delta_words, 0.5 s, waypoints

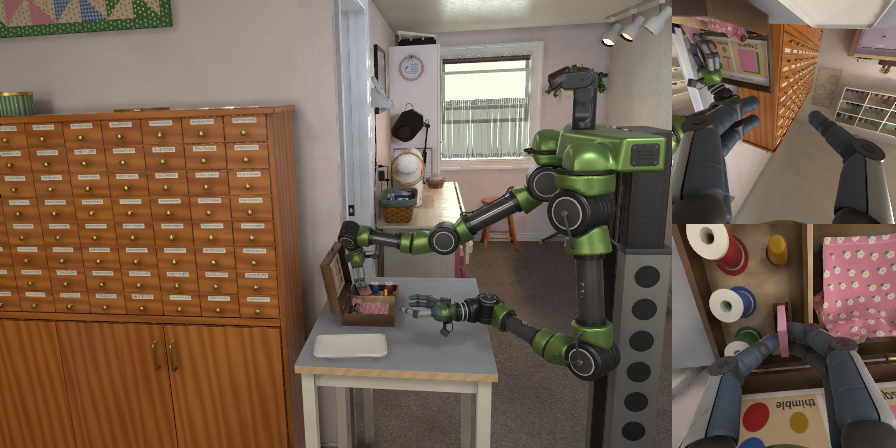R 71 723 2011, 14 99 -6, -16 -4 -99, 4, tips 0 -11 145, 12 10 146, -12 10 147. L 202 654 1625, -87 0 50, -50 0 -87, 53, tips 0 36 145, 12 -35 147, -12 -35 146. Base. Camera 1595, -1 23 97, 100 4 0

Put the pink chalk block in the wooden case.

R right 8 up 9 near 1 tipaway 3 tipleft 18 close 4t500510496i500492497m500491497 L right 1 open 1i500500500m500500500 B500500500
